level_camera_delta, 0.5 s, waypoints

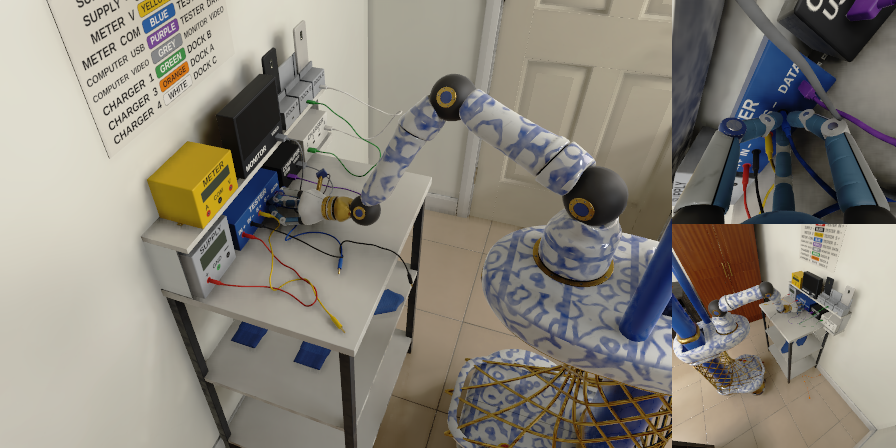R -195 891 1062, -90 21 37, 20 98 -7, 5, tips 0 -10 145, 10 7 146, -9 4 145. Base. Camera 1749, -3 67 74, 100 4 0

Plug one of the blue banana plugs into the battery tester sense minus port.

R515497494500500500524t500489502i508504501m487509503 B500500500
